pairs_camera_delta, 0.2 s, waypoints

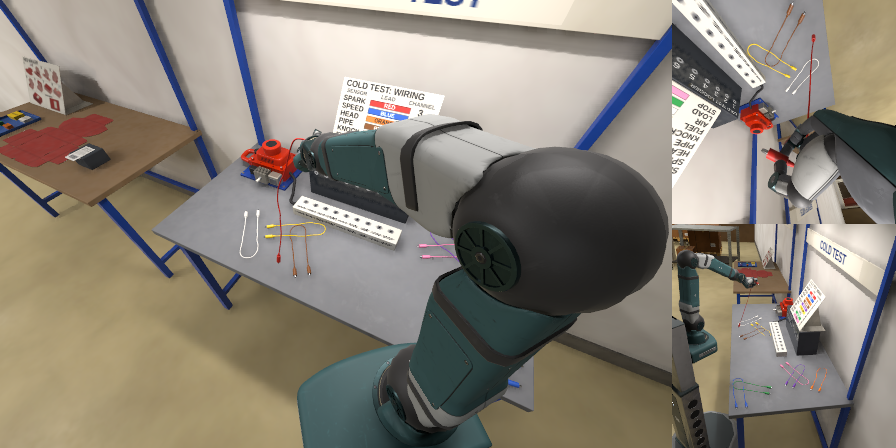R -66 -214 679, -3 -77 64, -57 54 62, 2, tips 18 33 107, 19 55 108, 6 45 63. Base. Head -15 49. Camera 856, 0 -66 -75

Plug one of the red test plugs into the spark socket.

position x=-2 y=+1 z=+0 rotation rx=+0.5 ry=-0.1 rz=+0.0 grip=-2 thumb thumb_x=-1 thumb_y=+3 thumb_z=-3 index index_x=+2 index_y=-9 index_z=-5 middle middle_x=+0 middle_y=+0 middle_z=-1 | base forward=+0 left=+0 turn_left=+0.0 | head pan=-0.5 tilt=+0.8
